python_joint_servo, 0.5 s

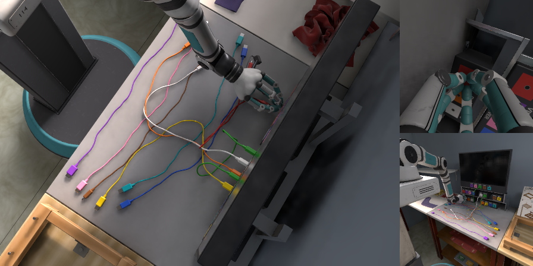R joints -23 94 70 27 -58 29, 756 196 41, 95 -1 -31, 25 -59 77, 10, tips 0 -13 147, 12 -4 146, 8 11 147, -7 11 147, -12 -4 147. Torso joints 875. Base. Camera 748 -245 1274, -11 19 -98, 85 53 1
arm.servo_j([-0.406, 1.637, 1.230, 0.467, -1.005, 0.502])
arm.gripper.move(0.010)
arm.move_thumb(0.000, -0.013, 0.147)
arm.move_index(0.012, -0.004, 0.146)
arm.move_middle(0.008, 0.011, 0.147)
arm.move_ring(-0.007, 0.011, 0.147)
arm.move_little(-0.012, -0.004, 0.147)
torso.move(0.875)
base.move(0.000, 0.000, 0.000)

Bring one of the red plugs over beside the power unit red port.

arm.servo_j([-0.401, 1.626, 1.240, 0.461, -1.003, 0.503])
arm.gripper.move(0.016)
arm.move_thumb(0.000, -0.017, 0.147)
arm.move_index(0.016, -0.006, 0.147)
arm.move_middle(0.010, 0.014, 0.146)
arm.move_ring(-0.010, 0.014, 0.147)
arm.move_little(-0.016, -0.005, 0.147)
